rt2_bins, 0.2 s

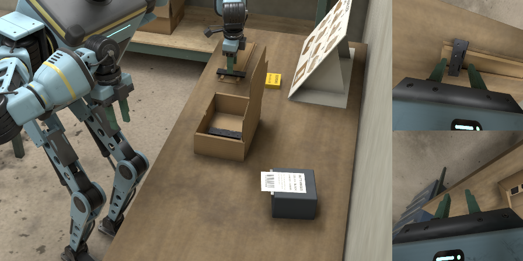R 414 -215 174, 20 0 -98, 0 100 0, 35. L 357 387 50, -4 7 -100, -40 91 8, 51. Base. Camera 1385 -1112 1119, -50 63 -60, 78 62 0

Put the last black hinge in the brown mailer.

0 128 128 128 128 128 128 173 128 127 116 117 123 126 137 128 128 128
